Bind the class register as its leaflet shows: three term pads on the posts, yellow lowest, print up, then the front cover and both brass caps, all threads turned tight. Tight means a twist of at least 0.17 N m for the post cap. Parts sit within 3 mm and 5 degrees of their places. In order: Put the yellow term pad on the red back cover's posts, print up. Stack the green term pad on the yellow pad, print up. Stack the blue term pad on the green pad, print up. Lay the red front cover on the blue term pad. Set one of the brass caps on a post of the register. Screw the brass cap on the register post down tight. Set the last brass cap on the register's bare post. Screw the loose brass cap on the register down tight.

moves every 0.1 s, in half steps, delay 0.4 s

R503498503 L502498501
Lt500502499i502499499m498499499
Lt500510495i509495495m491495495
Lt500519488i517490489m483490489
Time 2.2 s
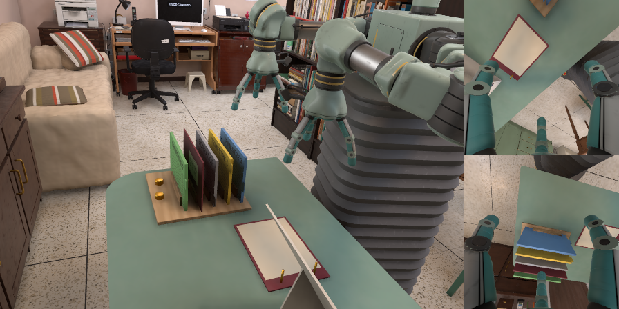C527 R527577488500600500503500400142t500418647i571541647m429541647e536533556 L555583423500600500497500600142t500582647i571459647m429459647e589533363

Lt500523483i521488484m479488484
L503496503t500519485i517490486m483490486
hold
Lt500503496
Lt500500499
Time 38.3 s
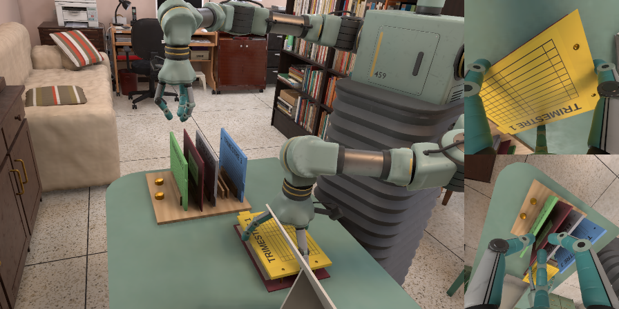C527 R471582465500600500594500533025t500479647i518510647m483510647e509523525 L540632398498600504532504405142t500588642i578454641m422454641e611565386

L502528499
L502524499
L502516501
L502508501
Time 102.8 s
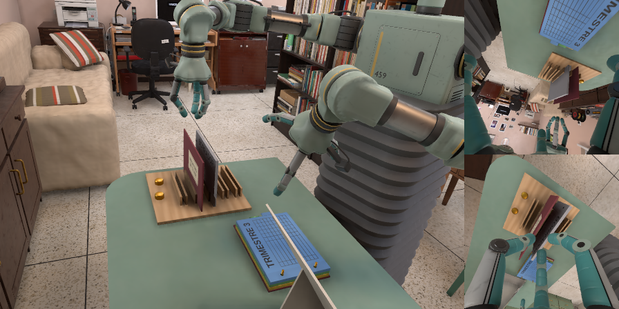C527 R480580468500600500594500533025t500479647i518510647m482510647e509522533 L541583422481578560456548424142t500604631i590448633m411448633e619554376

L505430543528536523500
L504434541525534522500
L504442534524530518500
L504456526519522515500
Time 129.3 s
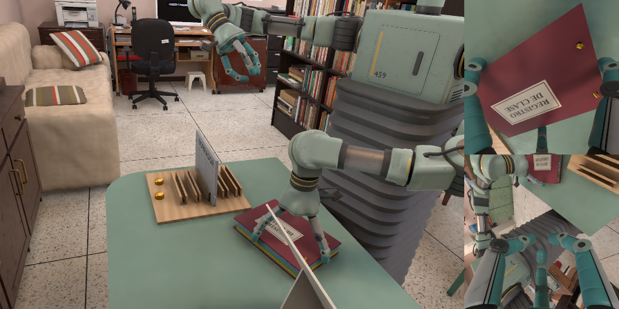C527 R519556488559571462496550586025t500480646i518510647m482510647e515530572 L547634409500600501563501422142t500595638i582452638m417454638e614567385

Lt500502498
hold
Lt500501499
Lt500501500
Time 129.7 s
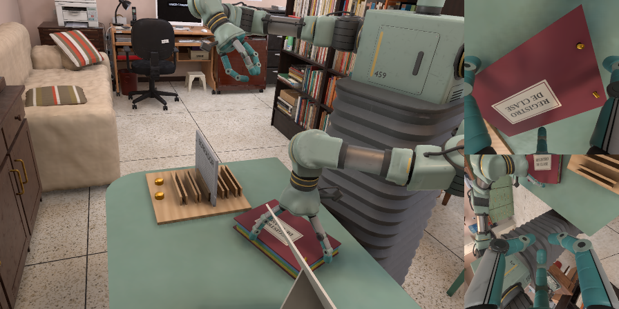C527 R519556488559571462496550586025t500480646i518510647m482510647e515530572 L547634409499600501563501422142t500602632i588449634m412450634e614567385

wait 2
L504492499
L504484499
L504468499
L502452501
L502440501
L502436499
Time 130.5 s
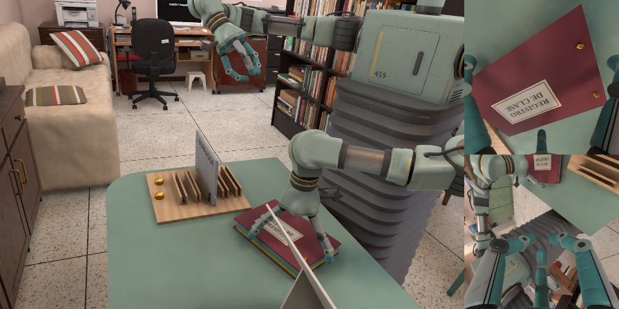C527 R519556488559571462496550586025t500480646i518510647m482510647e515530572 L547633409499600501563501422142t500604631i590448633m410448633e614567385

L504444499
L502456499
L504470501
hold
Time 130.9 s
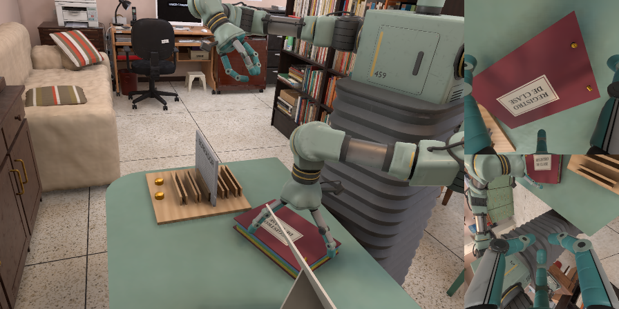C527 R519556488559571462496550586025t500480646i518510647m482510647e515530572 L547627409499600501563502422142t500604631i590448633m410448633e614562383

hold
hold
hold
hold
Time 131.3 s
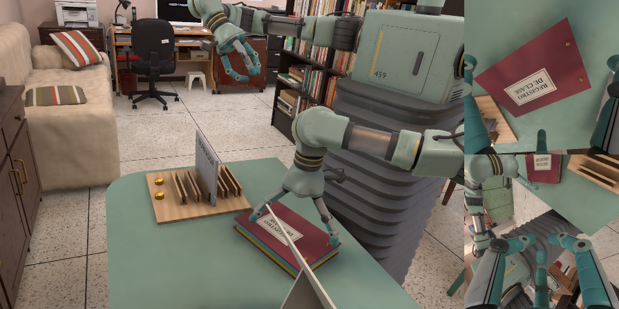C527 R519556488559571462496550586025t500480646i518510647m482510647e515530572 L547620409499600501563502422142t500604631i590448633m410448633e613559382

hold
hold
hold
L502500499
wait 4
R508502493t500497500i502501500m498501500 L511494495500504500500t500491507i493504505m508504506
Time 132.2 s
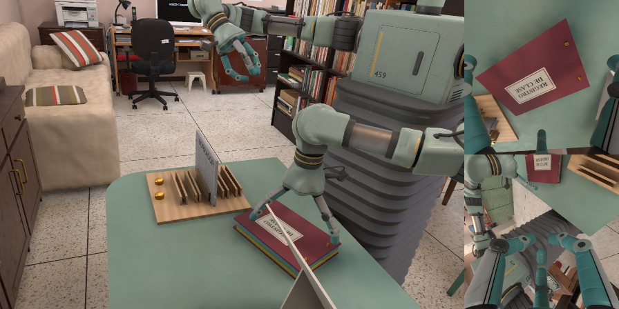C527 R519556488559571462496550586025t500480646i518510647m482510647e515530572 L547620409499600501563501422142t500604631i590448633m410448633e613559382

R513508481499500502500 L519488486500506500500t500488509i490506507m511506508
R526520461495500506500 L536480468500512500500t500488509i490506507
R536530441494500508500 L554472450500518500500t500489507i491505507m509505507
R548544418493500511500e485522457 L573462432500526500500t500490506i490506507m510506507
R558554403491500513500e482524447 L588454419500530500500t500491505i491505506m510506506
R564560393490500514500e482530432 L596450410500534500500t500493503i490506504m511506504
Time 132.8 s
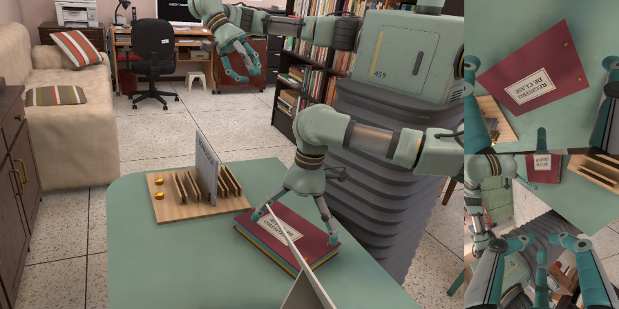C527 R520557487559571461496550586028t500477646i519511647m481511647e515531571 L548620407500600501562501421142t500595638i583452638m417452638e615558380

R567564390488500516500 L600450409500536500500t500494502i491505503m510505502
R566562388488500516500 L599446407500536500500t500495501i490506501m511506501
R567566390488500516500 L599448407500536500500t500495500i489507500m510506500
R567566390488500514500 L601450407500536500500t500494500i490506500m510506500
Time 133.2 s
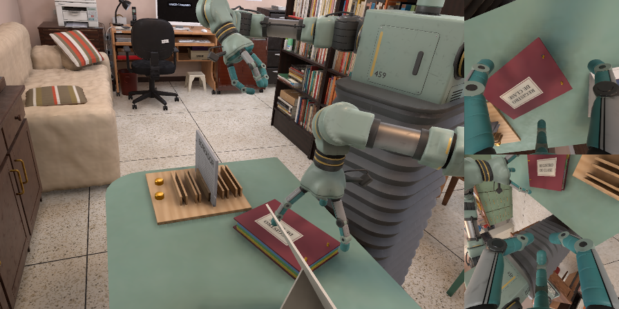C527 R526564474555573459493553584030t500477646i520511647m480511647e512534564 L558614397499600501551501414142t500583645i573458645m428458645e627553371

R566566388488500514500 L601448407500536500500t500490500i490506500m509506500
R566564388488500514500 L601448407500534500500t500490500i489506500m510506500
R566564388488502516500 L602448408500534500500t500491500i489506500m510506500
R566564388488502516500 L600448409500534500500t500492500i490506500m510506500
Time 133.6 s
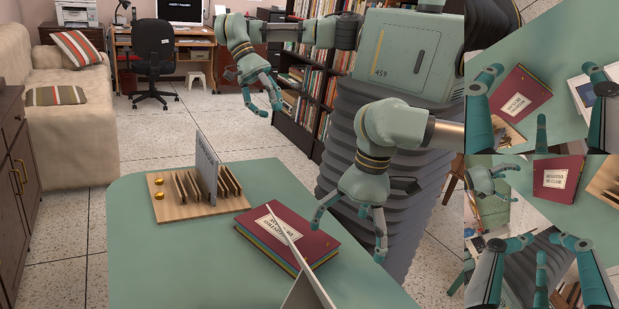C527 R535575457549575455488557581030t500477646i520511647m480511647e510541552 L573607383499600501533501406126t500576647i560466647m441466647e644545364

R567566390488500516500 L600448409498536499500t500492500i489506500m510506500
R564564388488500514500 L600448409498536499500t500491500i489506500m510506500
R565566390488500514500e525542388 L599446407498536501500t500491500i490506500m510506500
R565564390488500516500 L599446407500536500500t500490500i490506500m511506500
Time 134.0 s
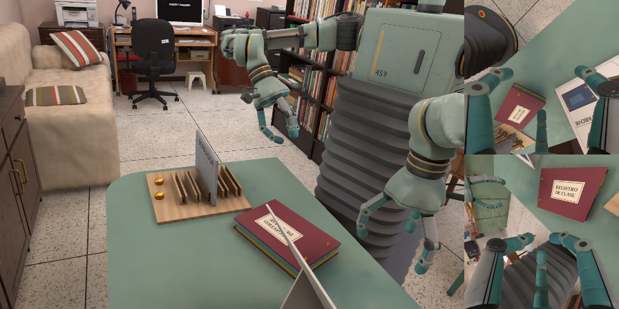C527 R545585439543576451484560578030t500477646i520511647m480511647e510548536 L588599368499600501515501401101t500565647i548472647m452473647e661537360

R565566390488500516500 L598448410500536500500t500490500i490506500m511506500
R563564391488500516500 L590450418500532500500t500490500i489506500m511506500
R562564393488500514500 L579456430498530501500t500488500i495502500m505503500
R558558401490502514500 L559466447498522499500t500488500i495502500m504502500
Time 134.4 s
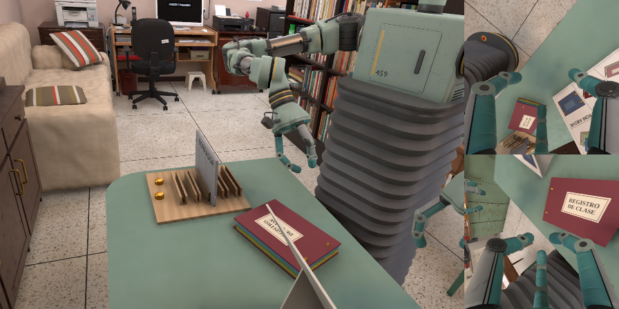C527 R554596422538576446479563574030t500477646i520511647m480511647e513554519 L603592353499600501496501400076t500554647i536479647m464479647e676532360

R551552413490502514500 L543476464498516499500t500488500i498501500
R538538434 Lt500497499m503501499
R526526456494500508500 L512490492t500496499i493504498m507504498
R516514476 Lt500496500i499501500m500501500
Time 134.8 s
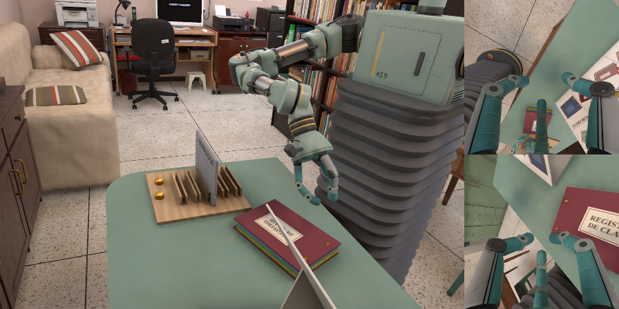C527 R564606404532575442473566571030t500477646i520511647m480511647e520561502 L617585340499600501479501402052t500541647i526484647m474485647e685528362

Lt500497500i497502499m502502499
Lt500493499i494504498m506503498
Lt500499500i501500500m500499500
Lt500498500i503498501m497498501
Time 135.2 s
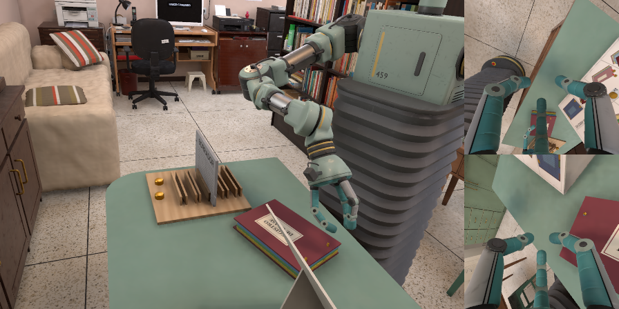C527 R569612393528575440470566568030t500477646i520511647m480511647e526564494 L621583336500600500474500403040t500533646i522487646m478487646e687527362

hold
hold
hold
R499496504 L500496506
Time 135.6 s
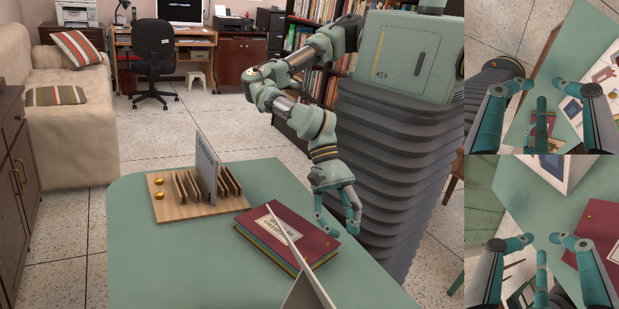C527 R570613392527575439470567568030t500477646i520511647m480511647e527565493 L621583336500600500474500403033t500528646i520489645m481488645e687527362

R498496507 L498496507
L498496507
hold
hold
hold
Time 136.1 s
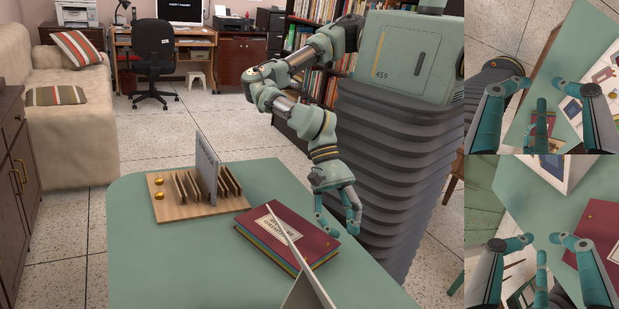C527 R570613392527575439470567568030t500477646i520511647m480511647e527565493 L621583336500600500474500403039t500528646i524486646m476486646e687527362

hold
B500498494
B500494482
B499489466
B498484452
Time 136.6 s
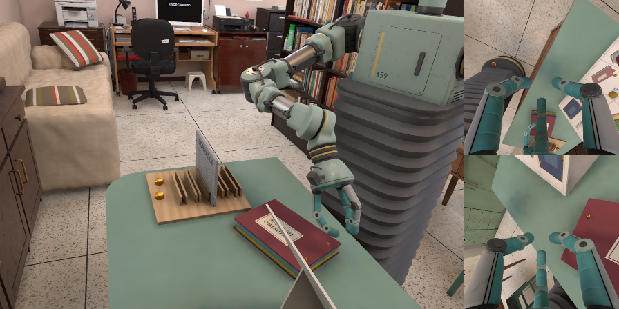C527 R570613393527575439470567568030t500477646i520511647m480511647e526565494 L621583336500600500474500403039t500528646i524486646m476486646e687527362

B498480441
L498494509 B498478432
B498477427
B497476426
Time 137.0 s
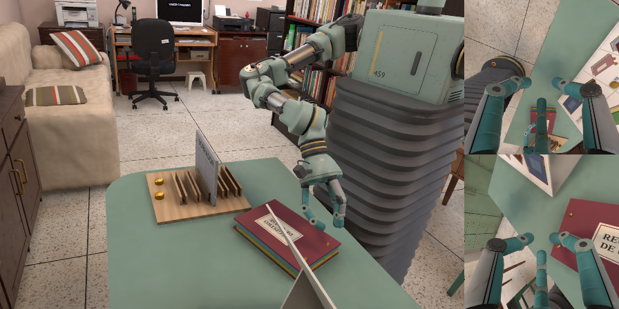C527 R559613402521575437476566571030t500477646i520511647m480511647e524565508 L604583342500600500466500406039t500528646i524486646m476486646e672527362

B497477430
B498479436
B498483445
B499487458
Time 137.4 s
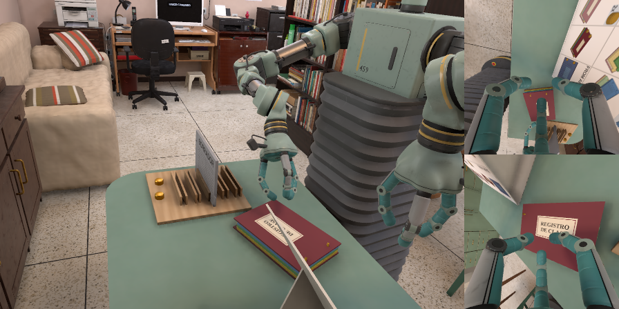C527 R535613430508574434491567574030t500477646i520511647m480511647e523565540 L567583362500600500447500415039t500528646i524486646m476486646e638527367

B499491473
B500495487
B501497489
B503495480
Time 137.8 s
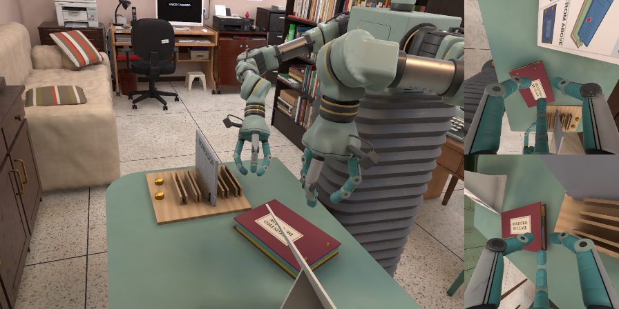C527 R521613455497574433503567574030t500477646i520511647m480511647e527565564 L542582383500600500434500425039t500528646i524486646m476486646e613527376

B505490464
B506485450
B507481438
B508478430
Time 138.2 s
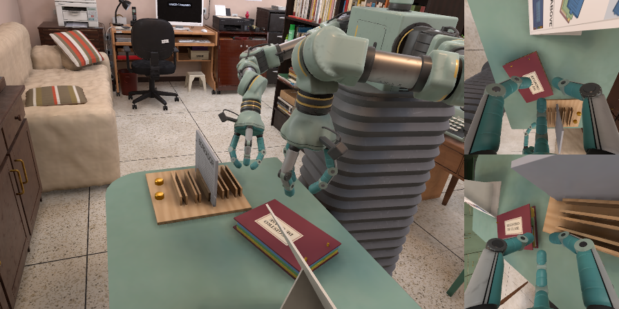C527 R518613461494575434506566574030t500477646i520511647m480511647e529565571 L536583387500600501431500428039t500528646i524486646m476486646e605527379

B509477426
B509478427
B508479430
B507481436
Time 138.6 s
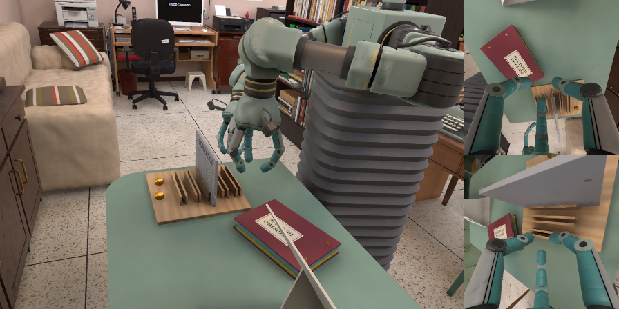C527 R505613490483574436519567572030t500477646i520511647m480511647e535565596 L509583414500600500419500441039t500528646i524486646m476486646e577527393

B506484446
B505488459
B504492474
hold
